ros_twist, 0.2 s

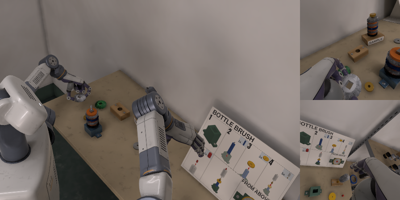R 518 59 1213, 0 0 -100, 100 0 0, 96, tips 15 -12 123, 21 106 124, 4 106 125, -13 107 122, -28 104 102. L 177 710 891, 13 -39 -91, -95 -31 0, 32, tips 15 -14 111, 15 -79 111, 6 -44 64, -10 -41 57, -21 -41 52. Base. Camera 299 -742 2116, 11 75 -65, 99 -12 3

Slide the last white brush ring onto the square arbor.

right_twist: {linear: {x: 0.000, y: 0.000, z: 0.000}, angular: {x: 0.00, y: 0.00, z: 0.00}}
right_gripper: {position: 0.096}
right_thumb: {thumb_x: 0.000, thumb_y: 0.000, thumb_z: 0.000}
right_index: {index_x: 0.000, index_y: 0.000, index_z: 0.000}
right_middle: {middle_x: 0.000, middle_y: 0.000, middle_z: 0.000}
right_ring: {ring_x: 0.000, ring_y: 0.000, ring_z: 0.000}
right_little: {little_x: 0.000, little_y: 0.000, little_z: 0.000}
left_twist: {linear: {x: 0.072, y: -0.180, z: 0.143}, angular: {x: -0.01, y: -0.01, z: -0.57}}
left_gripper: {position: 0.017}
left_thumb: {thumb_x: 0.000, thumb_y: 0.000, thumb_z: 0.000}
left_index: {index_x: 0.000, index_y: 0.000, index_z: 0.000}
left_middle: {middle_x: 0.000, middle_y: 0.000, middle_z: 0.000}
left_ring: {ring_x: 0.000, ring_y: 0.000, ring_z: 0.000}
left_little: {little_x: 0.000, little_y: 0.000, little_z: 0.000}
cmd_vel: {linear: {x: 0.000, y: 0.000}, angular: {z: 0.00}}
